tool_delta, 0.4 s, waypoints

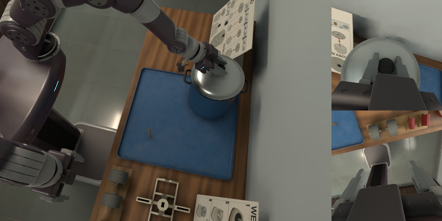R -265 630 64, 0 100 0, -24 0 -97, 94. L 210 696 464, 78 62 -5, -6 0 -100, 35. Base. Camera 971, 0 92 39, 100 0 0

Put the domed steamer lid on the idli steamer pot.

R500500500500500500500 L494500505500500501490 B501499500
